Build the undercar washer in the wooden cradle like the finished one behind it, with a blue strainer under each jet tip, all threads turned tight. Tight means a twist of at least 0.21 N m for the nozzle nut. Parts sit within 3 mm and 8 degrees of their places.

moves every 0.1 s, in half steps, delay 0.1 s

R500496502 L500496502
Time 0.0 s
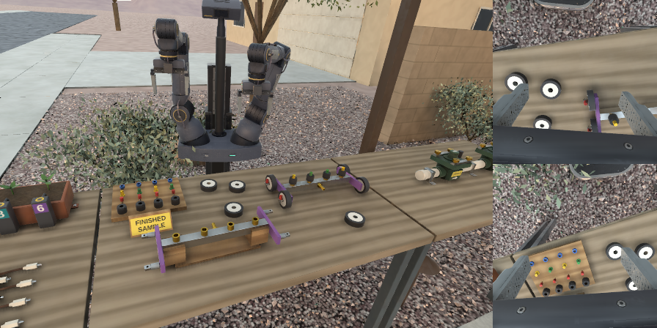C528 R427574526500600500599500514110e420531602 L511590528500600500599500514110e538536601

R500492502 L500492502
R500480502e498484502 L498482502e502484500
R500466502e498468502 L498466502e502468500
R500454500e498458500 L500454500e500458500
R500446500e500458498 L500446500e500458498
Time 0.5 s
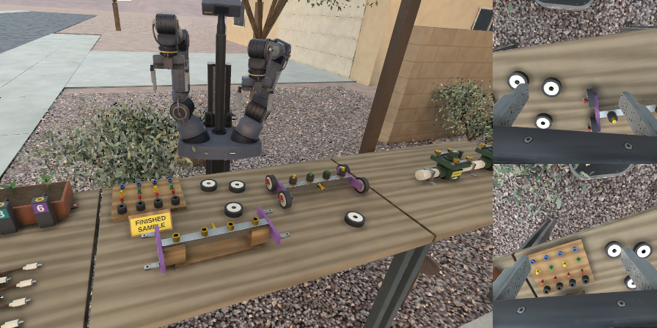C528 R427569526500600500599500514110e420528602 L511585528500600500599500514110e538533601

R500446502e500458500 L498446502e500458498
R500454502e498460502 L500454502e502460500
R498458500e498460502 L500458502e502460500
R498456500e498460502 L500458502e500460500
R500456502e498460502 L498456502e500460500
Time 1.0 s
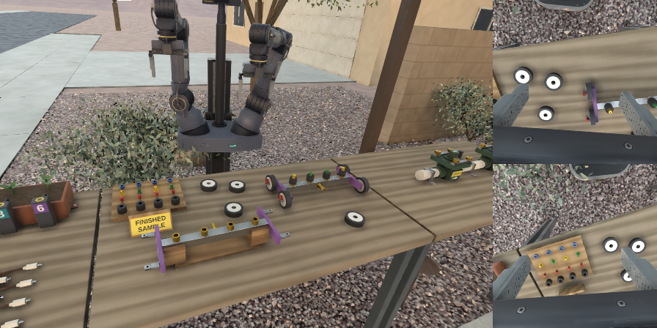C528 R427557526500600500599500514110e420516602 L511572528500600500599500514110e538521601

R500456502e498458502 L498456502e502460500
R500460502e498460502 L500458502e502460500
R500460500e496458503 L500460500e502460500
R500470500e497460505 L500470502e502462500
R500484502e497478505 L500484502
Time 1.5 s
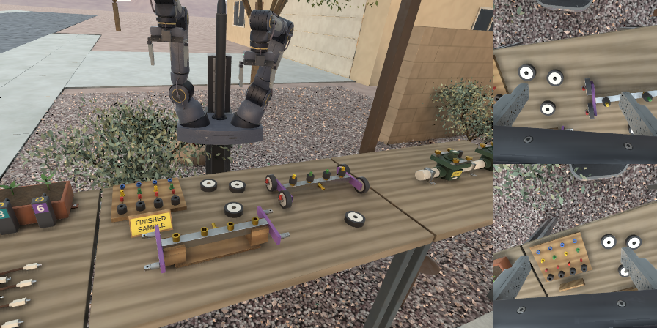C528 R427546526500600500599500514110e420505602 L511562528500600500599500514110e538510601

hold
hold
hold
L498496502
hold
B506501504
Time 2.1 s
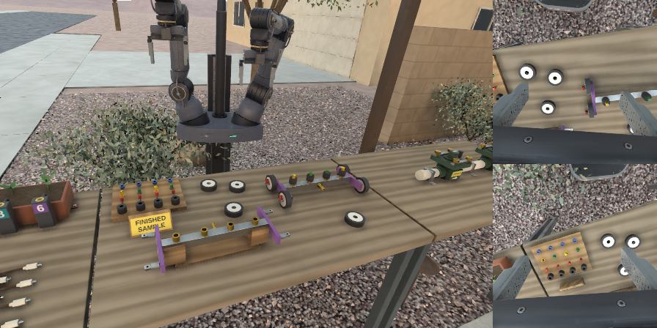C528 R427546526500600500599500514110e420503602 L511561528500600500599500514110e538507601

B519502511
R501496496 B533503519
B544505526
B552506531
B558507535
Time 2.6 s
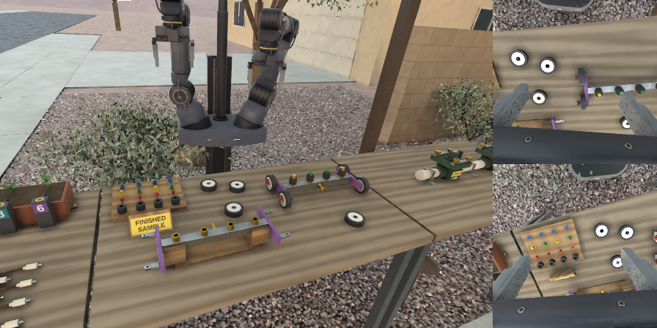C528 R437546509500600500598500520110e425503587 L521561516500600500598500521110e542507592

B559507536
B557507534
B552506531
B543505526
B530503518
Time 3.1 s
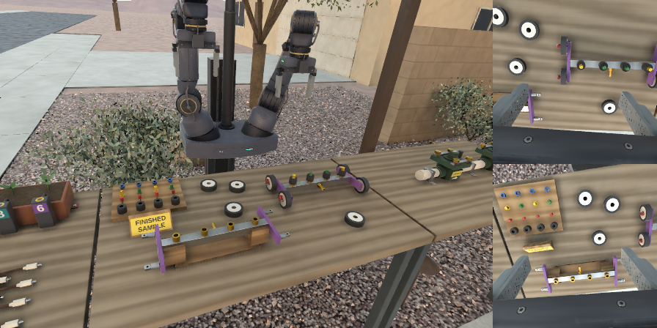C528 R463546476500600500594500533110e440503552 L545561493500600501594500533110e556507572

B517502510
hold
hold
hold
hold
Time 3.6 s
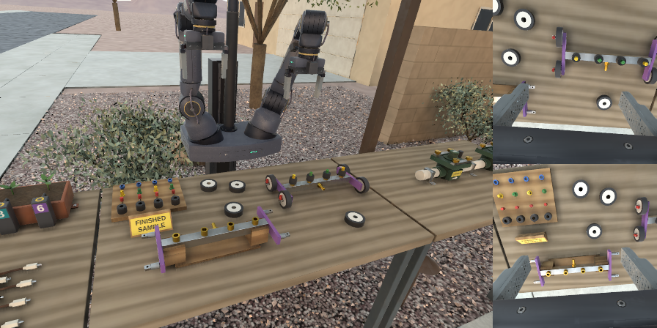C528 R468545471500600500594500535110e444503544 L549561491500600500594500535110e560507568

hold
hold
hold
hold
hold
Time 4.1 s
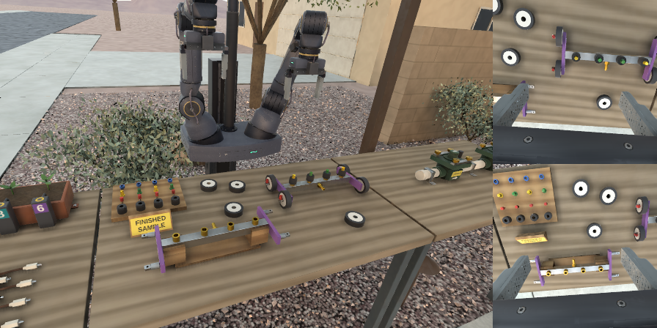C528 R468546471500600500594500535110e445503543 L549561490500600500593500535110e560507567

hold
R498512502
R498530502500500500460
R496554503500500500460
R493578505500500500460
R489590508498500500460e481500507
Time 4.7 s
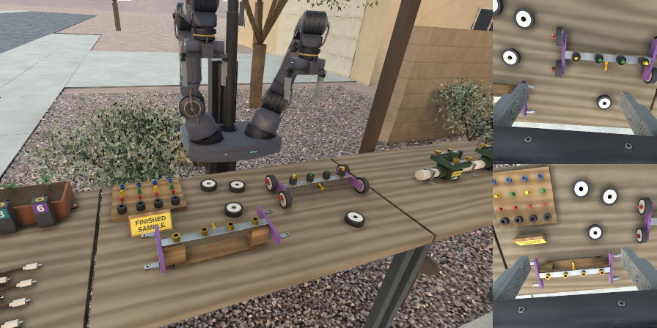C528 R468553471500600500594500535108e442503544 L549561490500600500594500535110e560507567

R485596510498500500460e486500504
R482598513500500500460
R478594513500498500468
R472592516
R467592521
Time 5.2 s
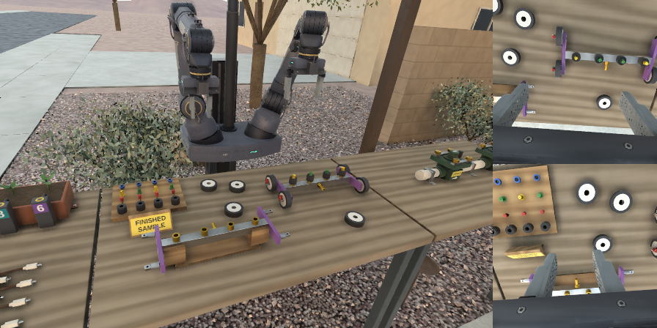C528 R463581473500600501593500536036e437503545 L549561490500600500594500535110e560507567

R463590523
R459586526
R454584529
R450580531
R450578531
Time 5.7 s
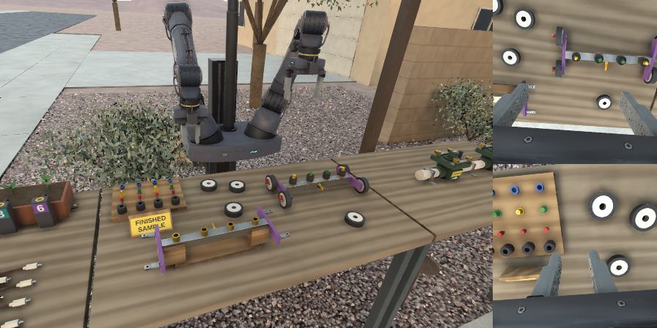C528 R453607478500600501593500536032e434503541 L549561490500600500594500535110e560507567

R448576534
R444574534
R443574537
R446570534
R454564529498498500500
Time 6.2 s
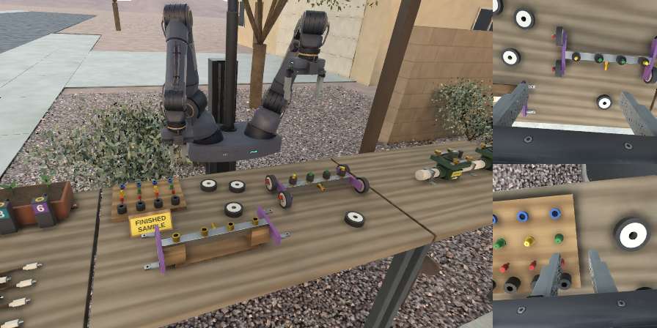C528 R438630487500600500593500536032e436504531 L549561490500600500594500535110e560507567

R463554523
R471542520
R480526515500502500500
R489512508
R497502505
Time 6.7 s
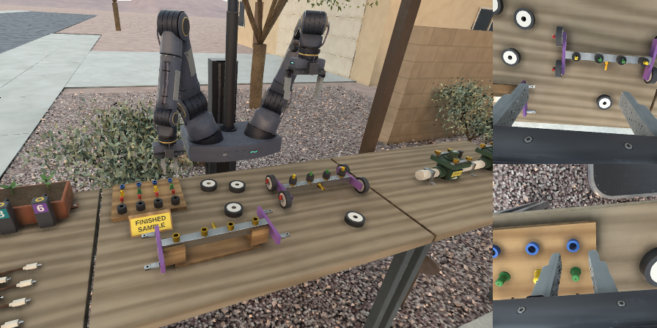C528 R429645492500600500593500537032e435510515 L549561490500600500594500535110e560507567

hold
hold
hold
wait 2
R500490502
R502486502
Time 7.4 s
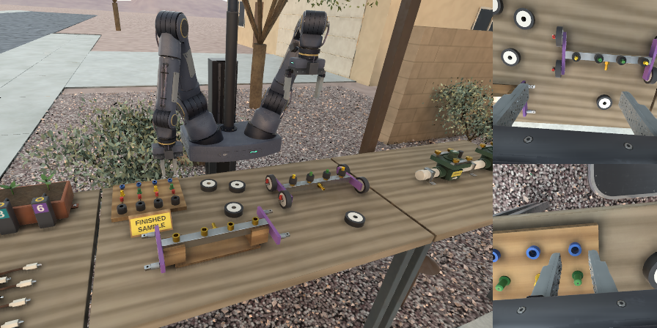C528 R429647492500600500593500536032e435510514 L549561490500600500594500535110e560507567

hold
hold
hold
R498502502
R498514502
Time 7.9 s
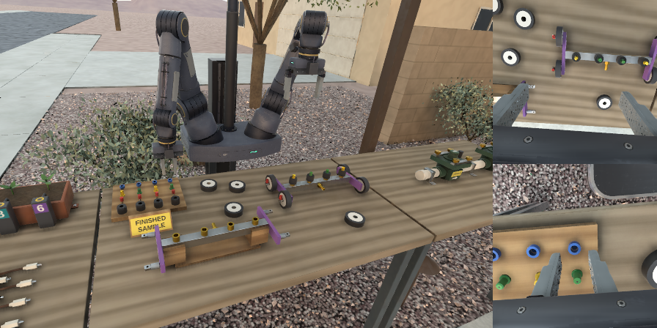C528 R429646492500600500593500537032e435510515 L549561490500600500594500535110e560507567

R500526502
R500530502
R500520502
R500510502
hold
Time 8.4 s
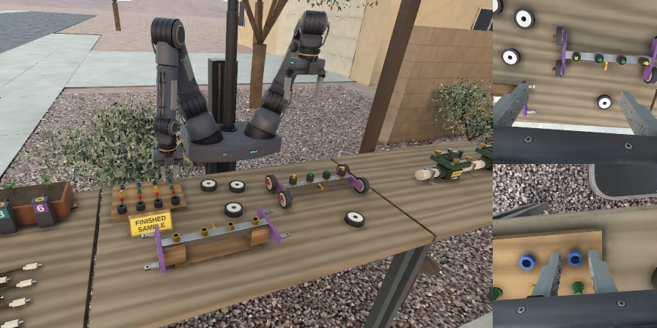C528 R429654492500600500593500536032e433515505 L549561490500600500594500535110e560507567

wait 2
R500494500500500500493
hold
R500494502
hold
R500494502500500500493
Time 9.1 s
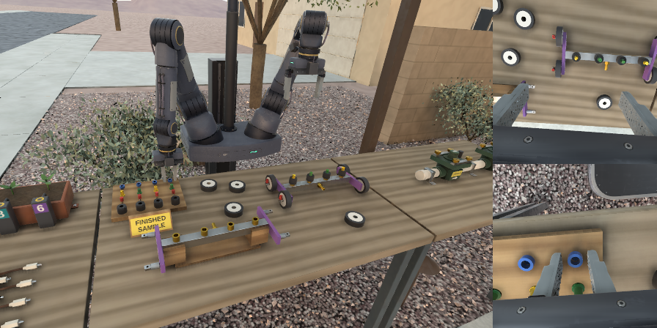C528 R429654492500600500593500536025e433516504 L549561490500600500594500535110e560507567

hold
R500494500500500500493
hold
R500494502500498500493
hold
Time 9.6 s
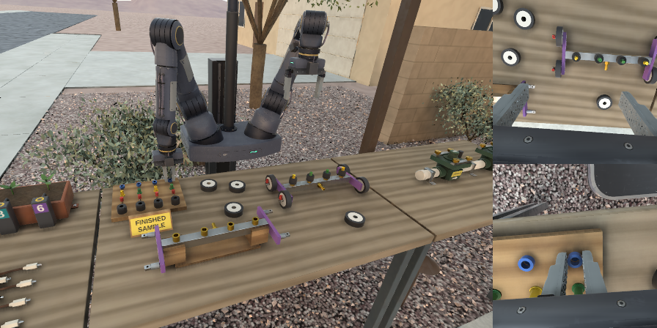C528 R429654492500600500593500536018e432516504 L549561490500600500594500535110e560507567

R500490502
R500480500
R504466497
R511450492
R525438480
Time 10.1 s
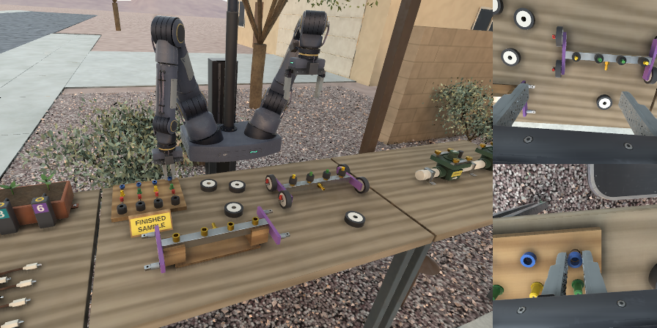C528 R429651492501600500593499537017e433513508 L549561490500600500594500535110e560507567

R545434463e551482535
R561438449e559490520
R572450439e557500500
R577460434e554508484
R581466432
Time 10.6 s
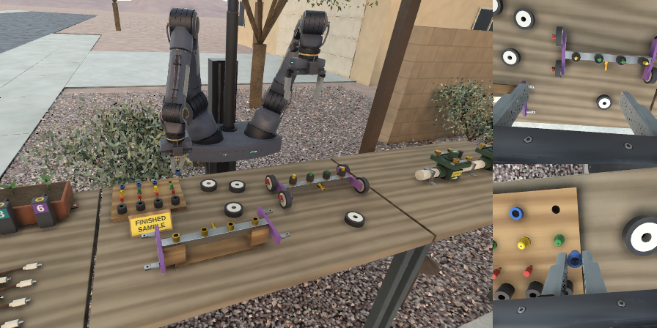C528 R441637481500600500593500537017e445508520 L549561490500600500593500535110e560507567

R579472434
R581474434
R579478434
R579480432
R581484430
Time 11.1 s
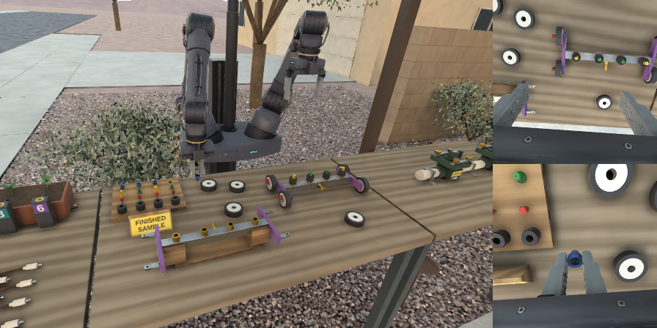C528 R464630462500600500593500537017e459511515 L549561490500600500594500535110e560507567

R583486430
R579486432
R579488432e559550459
R581490430
R579492432
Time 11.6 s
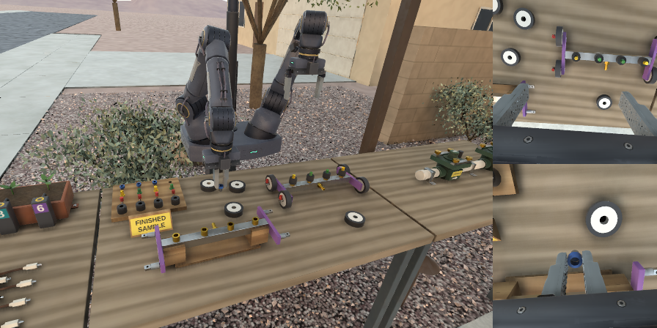C528 R486627442500600501593500537017e474521505 L549561490500600500594500535110e560507567

R579494432
R574498435
R566502442
R554506452
R540508466
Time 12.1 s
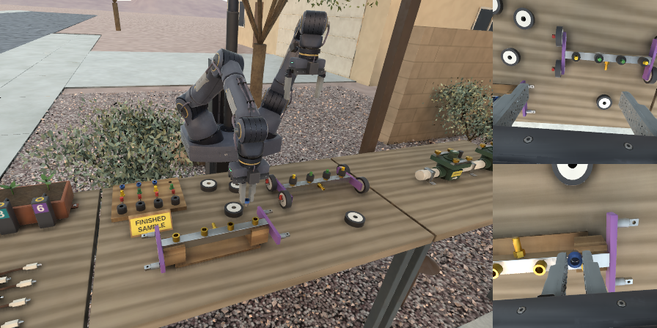C528 R507627424500600501593500537017e484538493 L550561490500600500593500535110e560507567

R525506480
R511504490
hold
R500496500
hold
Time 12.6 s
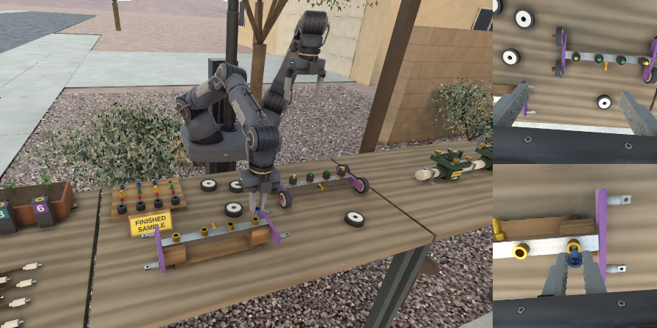C528 R514629418500600500593500537017e487546489 L549561490500600500594500535110e560507568

hold
hold
hold
R496500501
hold
hold
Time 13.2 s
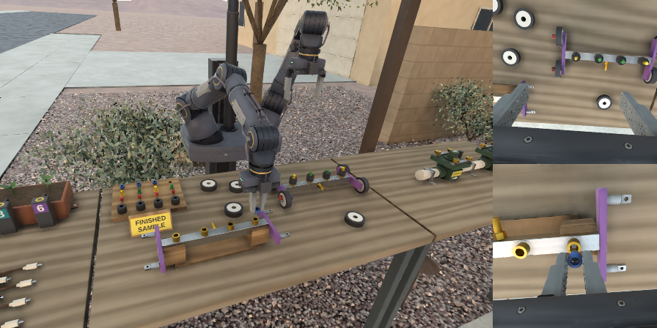C528 R513629418500600500593500537017e487546489 L550561490500600500594500535110e560507567

hold
R498498502
R498502502
R498506502
R498510500
R498508500
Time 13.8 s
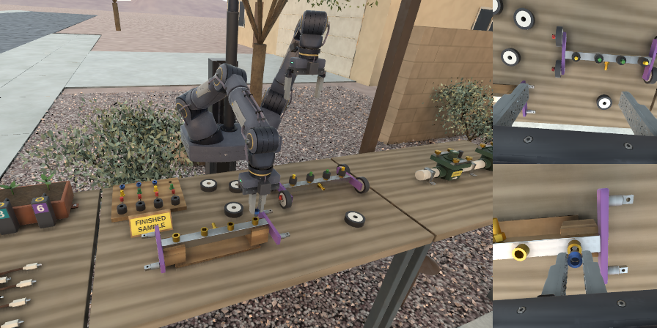C528 R513631418500600500593500537017e487546489 L549561490500600500594500535110e560507567

R500508500498502500500
R500508502
R498508502
R498508502
R498508502
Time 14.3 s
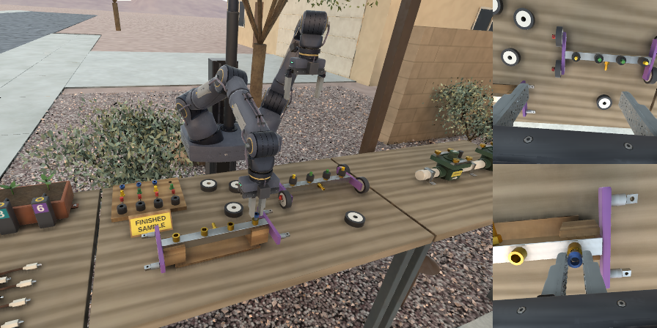C528 R513634418500600499593500536017e487548488 L550561490500600500594500535110e560507567

R498508502
R498506500
R498506500
R500504502
hold
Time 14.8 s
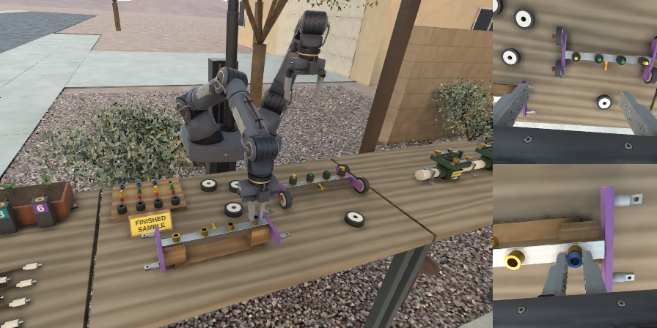C528 R513637418500600500593500536018e487549488 L549561490500600500594500535110e560507567

R498500502
hold
hold
R498496502
hold
L498496502
hold
R500496502500500500511
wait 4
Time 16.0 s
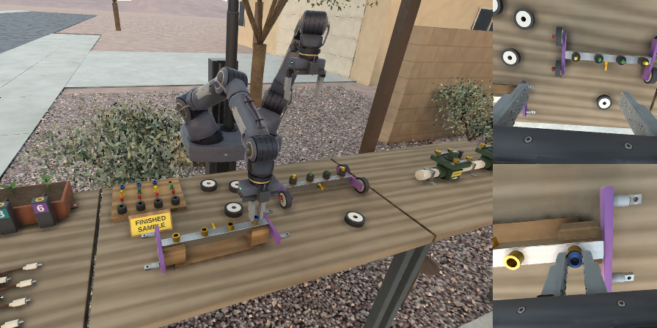C528 R513637418500600500593500536024e488549488 L549561490500600500594500535110e560507568

hold
hold
R495490505
R487484510500500500504
R469476523
R449472538
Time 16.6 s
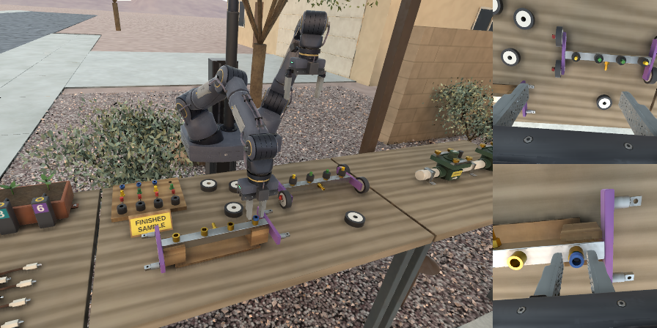C528 R512635419500600500593500536028e487547488 L550561490500600500594500535110e560507568

R430476550
R415484559
R412492561
R412496563
R412498563e465460525
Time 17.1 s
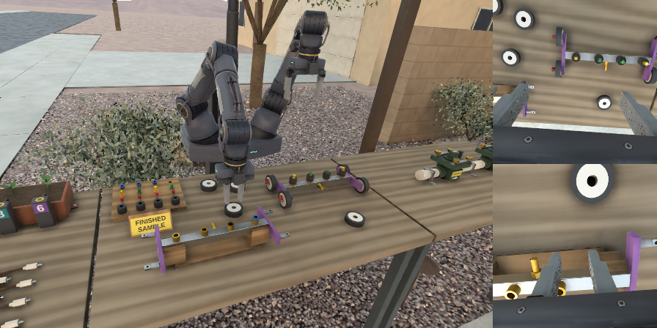C528 R493631432500600499593500536032e477529498 L549561490500600500594500535110e560507568

R410498563
R412500565
R414502563
R412502563
R412504563
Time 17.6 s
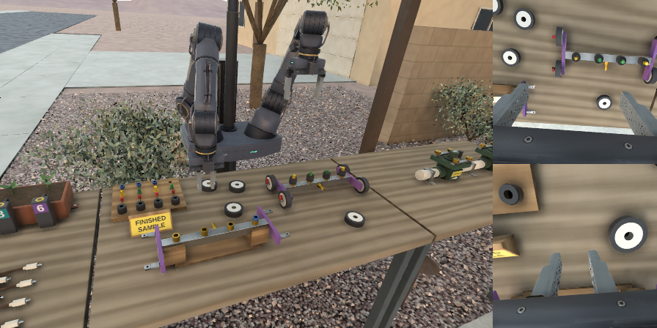C528 R469632449500600499593500537032e464517506 L549561490500600500594500535110e560507567

R410506563
R412506563
R414508563
R414510563
R414510561
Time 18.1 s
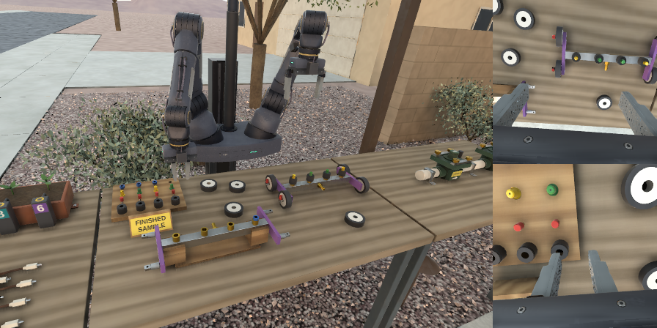C528 R445635466500600499593500536032e447510513 L549561490500600500594500535110e560507567

R414514561
R418518560e462508487
R427520555e467512481
R440522545e466518473
R454524535
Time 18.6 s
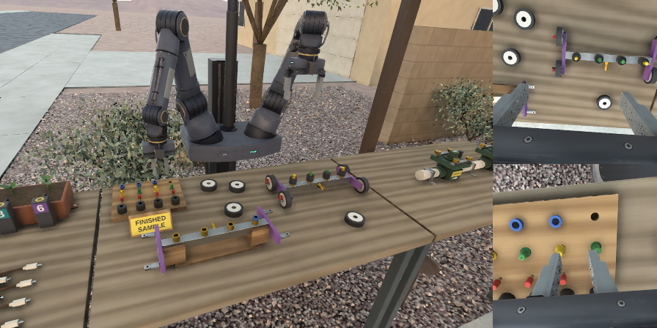C528 R422641482500600500593500536032e434510515 L549561490500600500594500535110e560507567

R469520525
R484512512
R495502507
R501496504
hold
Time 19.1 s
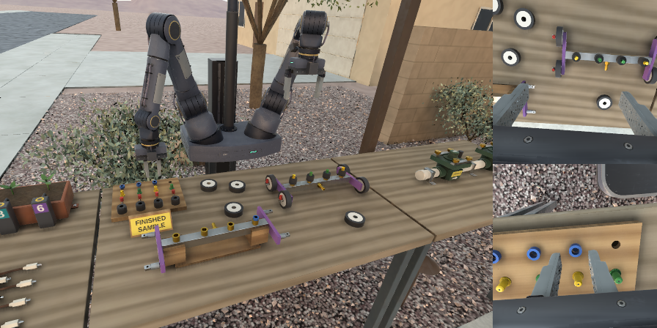C528 R414647487500600500593500536032e428512512 L549561490500600500594500535110e560507567

hold
hold
hold
R502492502
R502490502
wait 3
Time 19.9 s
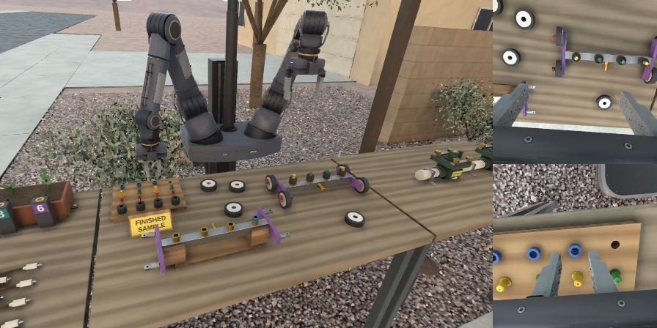C528 R414646487500600500593500536032e428512512 L549561490500600500594500535110e560507567

R502504500
R504514499
R502524500
R502528500
R500522502
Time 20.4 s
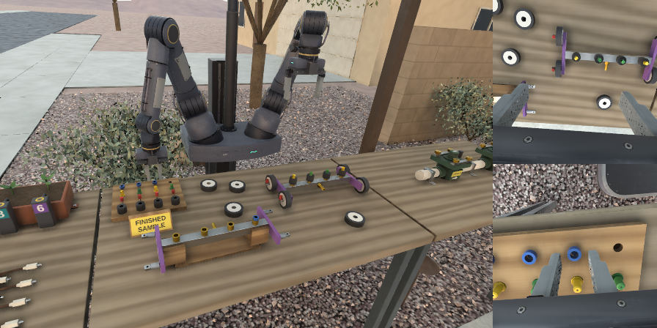C528 R415651487500600500593500536032e428515508 L549561490500600500594500535110e560507567

R500510502
hold
hold
hold
R500494502500500500493
hold
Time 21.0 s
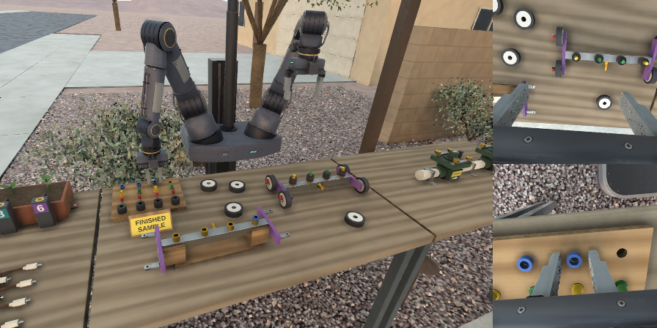C528 R415654487500600500593500536032e426517504 L549561490500600500594500535110e560507567

hold
R502494500500498500493
hold
R500494502500500500493
hold
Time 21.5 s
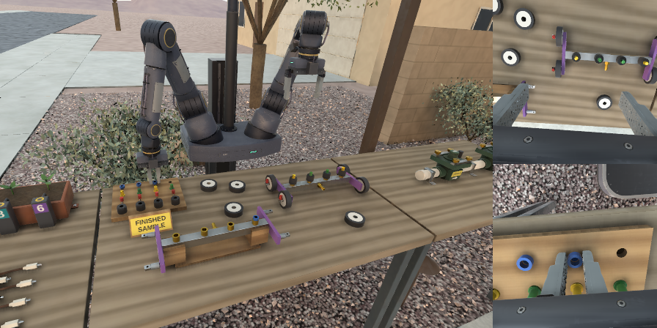C528 R415654487500600500593500537018e426517504 L549561490500600500594500535110e560507567

R500496502500500500493
R502490500500500502504
R502482500
R504468499500500500500
R509450493
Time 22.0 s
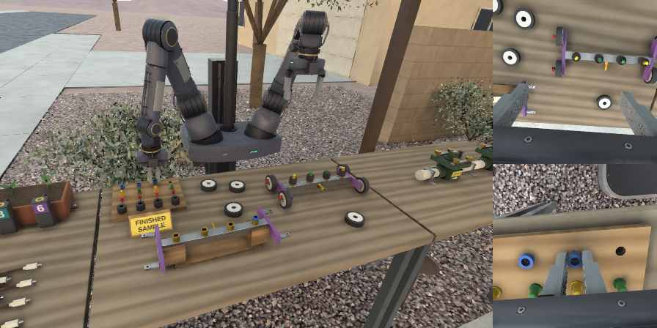C528 R415652487500600500593500537018e427517505 L549561490500600500594500535110e560507567

R523438480
R541436464
R557440447
R566450438
R574460435
